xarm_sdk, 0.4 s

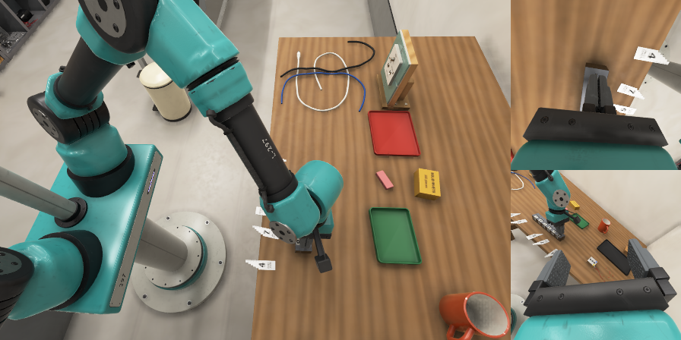R 410 -296 331, 87 44 -23, 49 -67 56, 94. L 617 -51 60, -1 -26 -96, -100 -1 1, 1. Camera 553 -189 659, -10 47 -88, 100 6 -7
right.set_servo_cartesian([410.0, -295.7, 331.3, 112.1, -52.8, 98.8])
right.set_gripper_position(850)
left.set_servo_cartesian([616.9, -51.1, 59.9, 179.5, -15.2, -89.5])
left.set_gripper_position(10)

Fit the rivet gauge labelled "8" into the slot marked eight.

left.set_servo_cartesian([617.0, -51.1, 59.9, 179.6, -15.2, -89.5])
left.set_gripper_position(111)
